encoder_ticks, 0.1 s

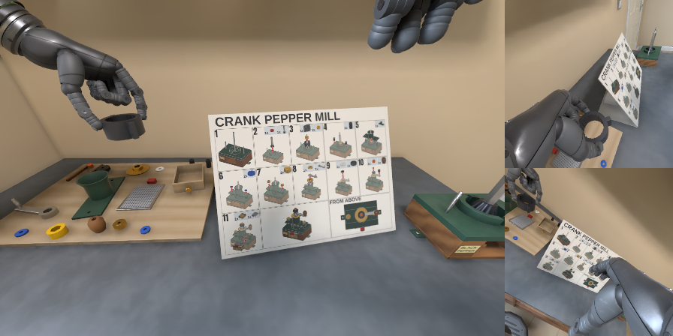R joints 169 27 -76 89 -61 116 -108, 304 -88 385, -3 0 -100, 100 0 -3, 96, tips 15 -12 123, 21 106 124, 4 106 125, -13 107 122, -28 104 102. L joints -30 134 73 67 142 -85 -3, 532 228 278, -25 -32 -91, -78 62 0, 36, tips 15 -12 124, 15 -81 125, 7 -45 63, -10 -43 56, -22 -42 51. Torso joints 133. Base. Head 0 17. Camera 215 1 367, 86 0 -52, 0 -100 0
3976,2354,1178,3057,1350,3363,816,96,15,-12,123,21,106,124,4,106,125,-13,107,122,-28,104,102,1706,3575,2876,2806,3665,1085,2016,36,15,-12,124,15,-81,125,7,-45,63,-10,-43,56,-22,-42,51,133,0,0,2048,2047,2241

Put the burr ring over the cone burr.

3976,2354,1178,3058,1351,3363,816,96,15,-12,123,21,106,124,4,106,125,-13,107,122,-28,104,102,1676,3613,2907,2782,3712,1042,1941,21,17,-34,121,17,-60,122,7,-45,62,-10,-43,56,-21,-42,51,133,0,0,2048,2048,2243
